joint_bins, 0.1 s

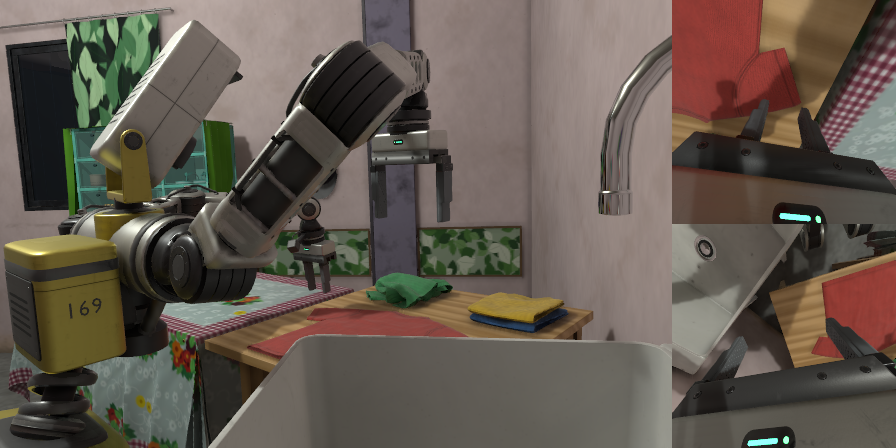R joints -8 129 33 103 -47 99 -149, 344 -313 312, 0 0 -100, 0 100 0, 110. L joints 97 27 -101 63 95 -80 39, 594 194 73, 12 0 -99, -6 100 0, 42. Torso joints 235. Base. Camera -309 -838 400, 68 72 -12, 72 -69 -5

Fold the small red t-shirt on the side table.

128 128 128 128 128 128 128 255 129 128 125 128 130 130 128 97 128 128 128 128
